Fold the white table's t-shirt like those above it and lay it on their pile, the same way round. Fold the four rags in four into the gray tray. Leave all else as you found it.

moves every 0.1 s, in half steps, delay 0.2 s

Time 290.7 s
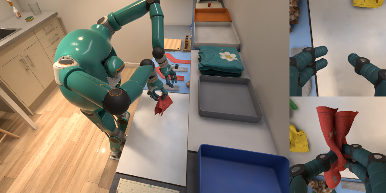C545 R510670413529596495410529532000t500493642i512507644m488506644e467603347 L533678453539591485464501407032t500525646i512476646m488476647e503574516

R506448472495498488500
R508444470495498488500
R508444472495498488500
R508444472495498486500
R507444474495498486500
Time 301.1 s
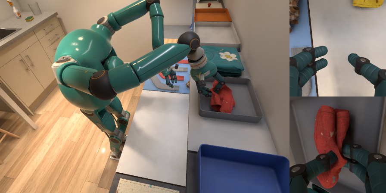C545 R560616367550586489416551517000t500492642i512508645m488507644e462582345 L532678453539591485464501407032t500525646i512476646m488476647e503574516

R500498500t500481502i500518501
R500500500i500511500m500511500
R502500500t500498500i500507500m500507500
R502498500i500505500
R500498500500500500500
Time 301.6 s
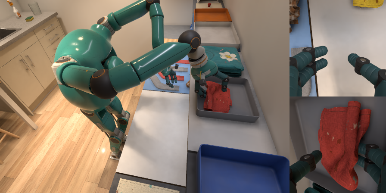C545 R560615367550586489416551517050t500465645i512533646m488533647e463581346 L533678453539591485464501407032t500525646i512476646m488476647e503574516

R500496500m500501500
Ri500501500m500499500
Ri500498500m500497500
R500498500502500502500i500497500
R502496500t500501500i500497500m500497500
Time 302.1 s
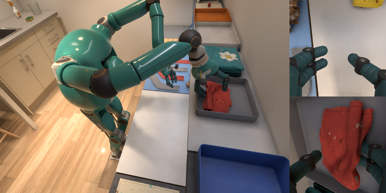C545 R560614367550586489416551517054t500465645i512537646m488536647e463581347 L532678453539591485464501407032t500525646i512476646m488476647e503574516

hold
hold
Ri500499500
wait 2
R498496500
R498490500
R496484500
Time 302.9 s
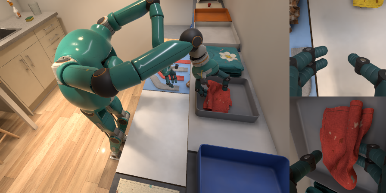C545 R560614367549587490415550518050t500466645i512534646m488533647e463581347 L533678453539591485464501407032t500525646i512476646m488476647e503574516

R494482502
R488482503
R484482503498500498500
R480482503
R478484503500500498500
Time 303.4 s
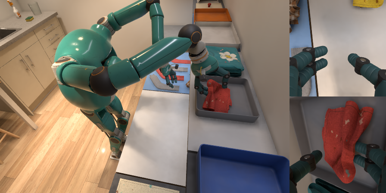C545 R559610367549587490415550518050t500466645i512534646m488533647e462579347 L533678453539591485464501407032t500525646i512476646m488476647e503574516

R478486503500500498500
R478490503500500498500
R476492503500500498500
R474492503498500496500
R474492503
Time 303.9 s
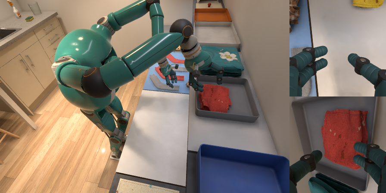C545 R553606368551585489417552517050t500466645i512533646m488533647e458577343 L532678453539591485464501407032t500525646i512476646m488476647e503574516

R474494503500500498500
R474494503500500496500
R474494503
R474492504498500496500
R476492507498500494500
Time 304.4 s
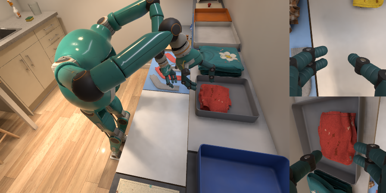C545 R545603369555583489419556517050t500466645i512533646m488533647e451576338 L533678453539591485464501407032t500525646i512476646m488476647e503574516

R476490505498500492500
R476492505498500492500e471490484
R476490505499500490500e473490486
R476488507499500490500
R478490505498500492500
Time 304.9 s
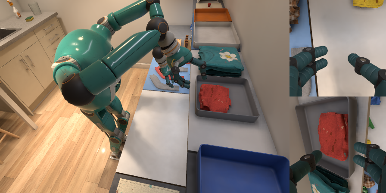C545 R539601370559580487422561516050t500466645i512533646m488533647e446575334 L533678453539591485464501407032t500525646i512476646m488476647e503574516

R482492503498500494500
R488494503498500494500
R490494501
hold
hold
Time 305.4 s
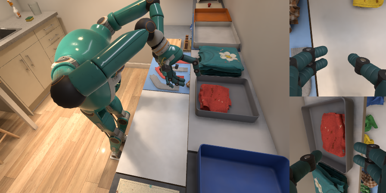C545 R534599371565574486427567515050t500466645i512533646m488533647e441574332 L532678453539591485464501407032t500525646i512476646m488476647e503574516

R500500502
hold
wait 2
R500500500496496500500t500505500i500495500m500495500
R498502502492492500500
R496502502486490499500t500505500i500495500m500495500
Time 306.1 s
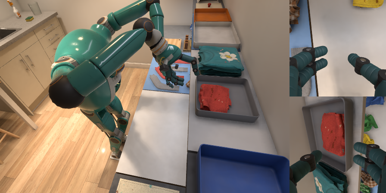C545 R533598371565574486427567515050t500466645i512533646m488533647e440574331 L532678453539591485464501407032t500525646i512476646m488476647e503574516

R494502504480486501500t500505500i500495500m500495500
R492500506476482501500t500505500i500495500m500495500
R492502506474478501500t500503499i500498499m500497499
R492502504474478501500t500512497i500491498m500491498
R490504503474480501500t500504499i500497499m500497499
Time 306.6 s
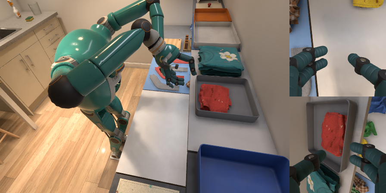C545 R532599372568572483427568493034t500474646i512526646m488525647e439574331 L533678453539591485464501407032t500525646i512476646m488476647e503574516

R490502503474480501500t500509498i500493499m500493499
R492502506472478500500t500494501i500503501m500503501
R492502506472478500500
R492504506472478500500t500493502
R490502505474480501500
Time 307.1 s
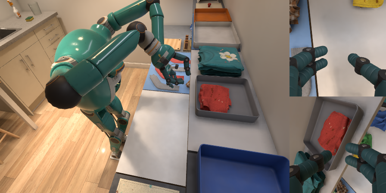C545 R530599373571567480430563465021t500482644i512520645m488519645e438573330 L532678453539591485464501407032t500525646i512476646m488476647e503574516

R490502505474480501500
R492502504474478501500
R492504504472478500500e486494495
R492502504472478500500
R490502505474480501500
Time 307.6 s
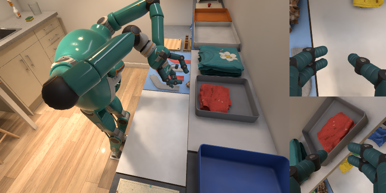C545 R527600375576562478441549435032t500475646i512524646m488523646e435573329 L532678453539591485464501407032t500525646i512476646m488476647e503574516

R490502505474480501500
R492504506474478501500
R492504504472478500500
R492504504474478501500
R492502504474478501500
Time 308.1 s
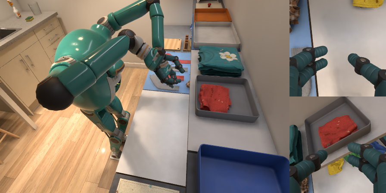C545 R525600376580556479457529415032t500475646i512524646m488523646e433573328 L532678453539591485464501407032t500525646i512476646m488476647e503574516

R490502505474480501500
R492502506476482501500
R494502504478484501500
R494502502484486501500
R496500502490490499500
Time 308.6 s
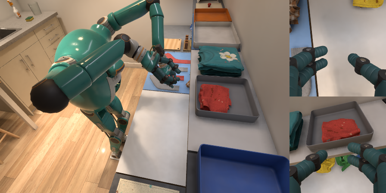C545 R522601377583552481473509404032t500475646i512524646m488523646e430573327 L532678453539591485464501407032t500525646i512476646m488476647e503574516

R498500500494496500500
hold
hold
hold
R500500502
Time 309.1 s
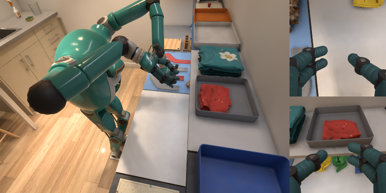C545 R522601377585550482480500402032t500475646i512524646m488523646e428573326 L533678453539591485464501407032t500525646i512476646m488476647e503574516

R502500504 B500499500
R502500506 B500497500
R502500506 B500496500
R502500508 B500494500
R503498514 B500493500
R503498516 B500492500
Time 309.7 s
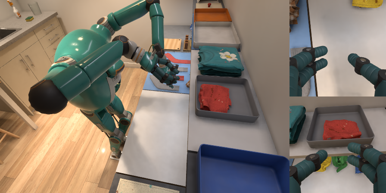C545 R522601378585550482480500402032t500475646i512524646m488523646e430573326 L532678452539591485464501407032t500525646i512476646m488476647e503574515

R505500518e515490511 B500491500
R505500520 B500489500
R505500522 B500488500
R505504522 B500487500
R506500526 B500487500
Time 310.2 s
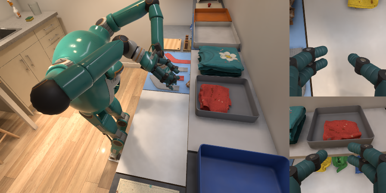C545 R522600378585550482480500402032t500475646i512524646m488523646e433571324 L531678448539591485464501407032t500525646i512476646m488476647e502573510

R506498530 B500486500
R506500532 B500485500
R506500530 B500484500
R506500528 B500484500
R508500531 B500483500
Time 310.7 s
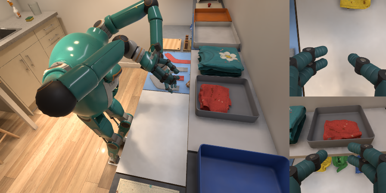C545 R522601378585550482480500402032t500475646i512524646m488523646e439570321 L530678440539591485464501407032t500525646i512476646m488476647e500574503

R508500535 B500483500
R506500534 B500483500
R506500532 B500483499
R508500533e525490525 B500483500
R508500531e521488525 B500484500
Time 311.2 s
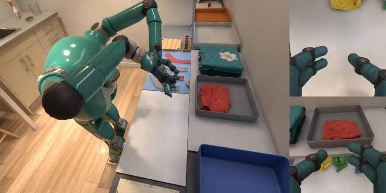C545 R522601378585550482480500402032t500475646i512524646m488523646e445569318 L528678431539591485464501407032t500525646i512476646m488476647e499574494

R506500532 B500484500
R506498532 B500485500
R506502530 B500485500
R506500528 B500486500
R505498524 B500487500
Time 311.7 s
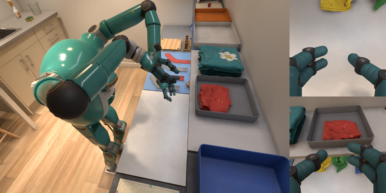C545 R522601378585550482479500402032t500475646i512524646m488523646e449567317 L526678423539591485464501407032t500525646i512476646m488476647e497573485

R505500524 B500487500
R505500524 B500488500
R505500520 B500490500
R505500518 B500491500
R503500516 B500492500
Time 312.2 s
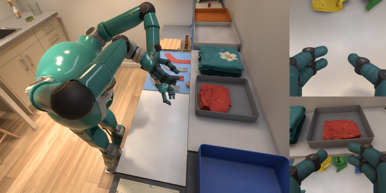C545 R522601378585550482479500402032t500475646i512524646m488523646e453567316 L524678416539591485464501407032t500525646i512476646m488476647e495574478

R503500512 B500493500
R501500510 B500495500
R502500508 B500496500
R502500506
B500499500
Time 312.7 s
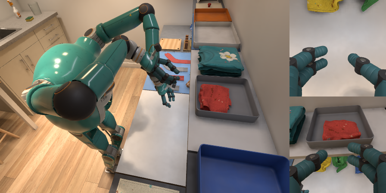C545 R522601377585550482479500402032t500475646i512524646m488523646e454566315 L524678412539591485464501407032t500525646i512476646m488476647e494574474

R500500502
hold
hold
R500508500
R500520500500498502500 L502500502498500498500
R500534500 L504500502498500496500
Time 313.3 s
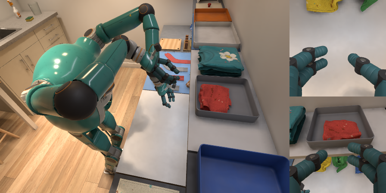C545 R522601378585550482479500402032t500475646i512524646m488523646e454566315 L524678411539591485464501407032t500525646i512476646m488476647e494574474

R500544500502498504500 L506500502498500494500
R502552500502498504500 L508500504498500494500
R502560500500498506500 L510500505496498494500
R500560502500496506500 L510502505496498492500
R500560502502496504500 L510502505496500492500
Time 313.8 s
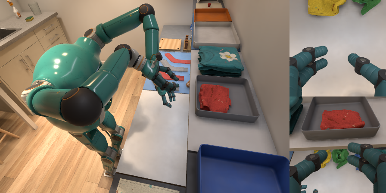C545 R522612378583553484481500402032t500475646i512524646m488523646e456571314 L525678412543589484464501407032t500525646i512476646m488476647e495574475

R502560500502498504500 L510500505496500494500
R502560500502498506500 L512500505496500494500
R502558500502496506500e508524498 L512500505498500492500
R500558502500496504500 L512500503498500492500
R500558502500496504500 L512500503496500494500
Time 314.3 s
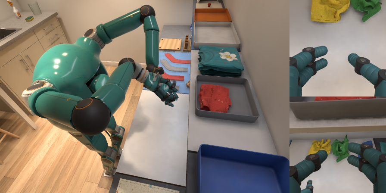C545 R522630378581558487484500401032t500475646i512524646m488523646e460581313 L528678413550585481464500407032t500525646i512476646m488476647e495577478

R502558502502496506500 L512500505496500494500
R504558500 L512502505497498490500
R504558500500498502500 L512502503497498488500
R508558502 L514502503497498488500
R512558503500496500500 L516500503495498488500e502512504
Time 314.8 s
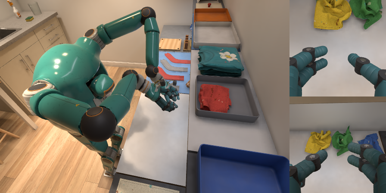C545 R522644378579560489487500401032t500475646i512524646m488523646e462588313 L531678414556580479465500406032t500525646i512476646m488476647e496580480

R516558503 L516502503495498488500
R520556503500496500500 L516500503497498488500
R522558501500496502500 L516502501497498488500
R524558503e507530510 L518500501495496488500
R524556503500498500500 L518500501495496488500
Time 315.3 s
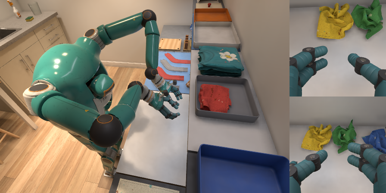C545 R526660379579561492490500401032t500475646i512524646m488523646e464599315 L536678415565573478467501406032t500525646i512476646m488476647e497584482

R526552503500496500500 L518500503495498488500
R526552501 L516502501497498490500
R522544503500498502500 L516502501497498490500
R516532503500498500500 L512502501496500492500
R512522503500498500500 L508500502498500494500
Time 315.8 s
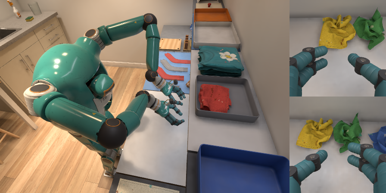C545 R534676380579562494492499400032t500475646i512524646m488523646e467609318 L541678415573564476469500405032t500525646i512476646m488476647e498590483

R506510500
hold
hold
hold
R498498498504502502500 L500502498
R494498494510504505500
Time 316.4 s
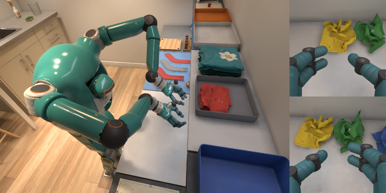C545 R535678381579562494493499400032t500475646i512524646m488523646e467611319 L542678415575561476469500405032t500525646i512476646m488476647e498591484

R491496487514508509500 L500502496
R489494483517510513500 L498502494500500502500
R487490481521512515500 L498502492
R485492479523514515500 L501504490
R483492479525514515500 L501506490502500502500
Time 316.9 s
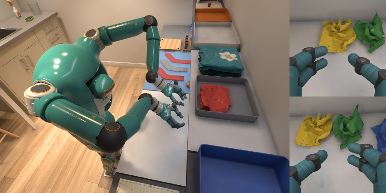C545 R533677378573568497486510401032t500475646i512524646m488523646e464610314 L542679414575562476469500405032t500525646i512476646m488476647e498591482

R483490479525514517500 L501506490
R485490479525514517500e480482471 L499504488
R485492481525514517500 L499508488500500502500
R485492481525514517500 L501508486
R485492481525514517500 L501508486500502502500
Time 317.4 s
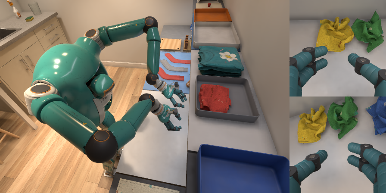C545 R529676373563577504472527408032t500475646i512524646m488523646e459607307 L542680411574563476469500405032t500525646i512476646m488476647e499592480

R485492479525514517500 L499508486
R485492481525514515500 L501508486
R485492483523514515500 L501508486
R485492485525514517500 L501510486502500502500e501500480
R487492483525514517500 L501510484e501500478
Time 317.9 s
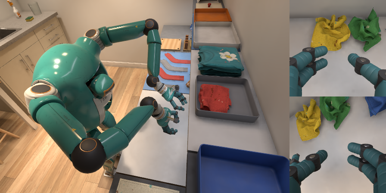C545 R524673368552584515455542421032t500475646i512524646m488523646e453605299 L542683408573564476468500405032t500525646i512476646m488476647e499594477

R487492483525514517500 L501510484
R485494487523514517500 L499510484500502502500
R485492487525514517500 L501510484
R485494487525514515500 L501510484500500502500
R487494487525514515500 L499512482
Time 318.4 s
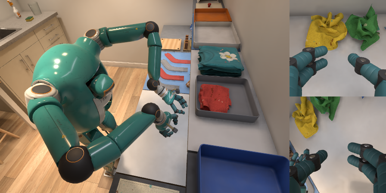C545 R520671364541587529438549439032t500475646i512524646m488523646e447605293 L542685404572565476468500405032t500525646i512476646m488476647e500596472

R487494487525514517500 L503510480
R487492489523512517500 L503514480500500502500
R485494489523514517500 L503514480
R485494489525514515500 L501514480502502502500
R485494489525514517500 L501516478
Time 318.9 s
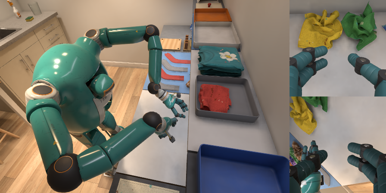C545 R516669361532584544423550460032t500475646i512524646m488523646e441607288 L543688399571566476468500405032t500525646i512476646m488476647e500599468

R487492489525514517500 L503516476
R487494489525514517500 L505518476500500502500
R487494489525514515500 L505516476e498510472
R486494491525514515500 L505518474
R484494493525514517500 L506518472
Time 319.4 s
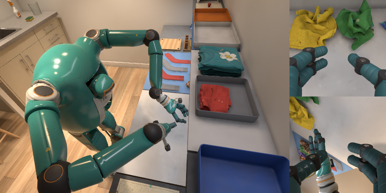C545 R512667359526577558412543482032t500475646i512524646m488523646e434610285 L544693393570568476467500406032t500525646i512476646m488476647e500603462

R486494493525514517500 L505520474500502502500
R486494493525514517500 L505520474
R486494493525514515500 L506520472
R486494493523514515500 L506520472502500502500
R486496495521512515500 L503520474
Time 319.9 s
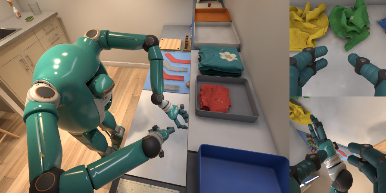C545 R508665357523566572405531503032t500475646i512524646m488523646e428613282 L545698386569568475466500406032t500525646i512476646m488476647e499607455

R488496497521512513500 L503518476
R492498498515508511500 L505514482
R494498498510506507500 L503508488
hold
R498500500502500502500 L500502498
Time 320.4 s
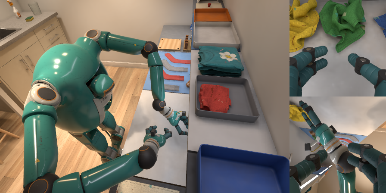C545 R505664356524554581403516518032t500475646i512524646m488523646e423617280 L546703379568569476466500406032t500525646i512476646m488476647e497613448

hold
hold
hold
L502500498
L508502494502500500500
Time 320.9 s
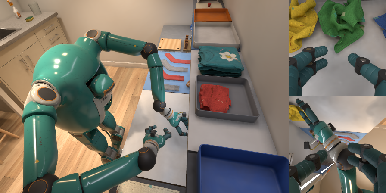C545 R505663356524553582403514520032t500475646i512524646m488523646e423617280 L546703378568569476466500406032t500525646i512476646m488476647e496613448

L513508491506500500500
L517512489508500498500
L519512487510500497500
L519514487510500497500
L519518489510500499500
